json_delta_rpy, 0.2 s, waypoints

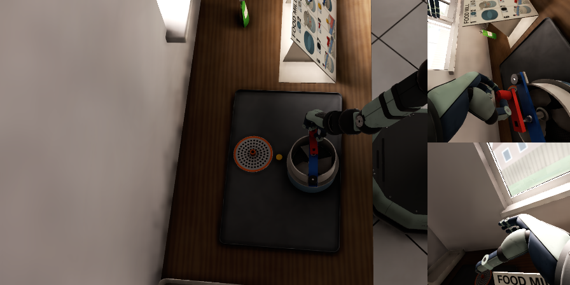R 553 -108 1154, 14 97 -20, 99 -12 8, 81, tips 13 -10 103, 18 89 104, 3 90 105, -11 90 102. L 482 236 964, 32 25 -92, -58 82 2, 9, tips 15 -24 91, 15 -52 92, 6 -38 53, -8 -36 47. Base. Camera 494 952 2463, 16 -40 -90, -99 -11 -13

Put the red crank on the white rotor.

{"right": {"position": {"x": 0.1, "y": 0.0, "z": 0.0}, "rotation": {"roll": 0.1, "pitch": 0.0, "yaw": 0.0}}, "left": {"position": {"x": 0.1, "y": -0.3, "z": -5.6}, "rotation": {"roll": 0.1, "pitch": -0.1, "yaw": 0.1}, "grip": 0.00, "thumb": {"thumb_x": 0.7, "thumb_y": -10.8, "thumb_z": -4.6}, "index": {"index_x": 3.0, "index_y": 12.0, "index_z": -6.8}, "middle": {"middle_x": 0.0, "middle_y": 0.5, "middle_z": 0.7}, "ring": {"ring_x": 0.0, "ring_y": 0.0, "ring_z": -0.1}}, "base": {"forward": 0.0, "left": 0.2, "turn_left": 0.0}}
